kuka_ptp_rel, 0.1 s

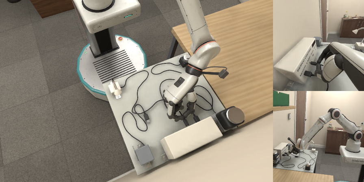R joints -23 47 91 128 -64 18, 770 81 843, 63 -5 -78, -9 -100 -1, 0, tips 23 55 155, 26 75 157, 9 63 90, -14 61 80, -31 59 73. Torso joints 516. Base. Camera 828 -164 1537, -34 17 -92, 45 89 0

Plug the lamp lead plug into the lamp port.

PTP_REL {A1 0.06, A2 0.17, A3 -0.31, A4 0.07, A5 -0.02, A6 -0.17}
SET_thumb({thumb_x 0.8, thumb_y 1.1, thumb_z -1.1})
SET_index({index_x 0.7, index_y -1.7, index_z -0.8})
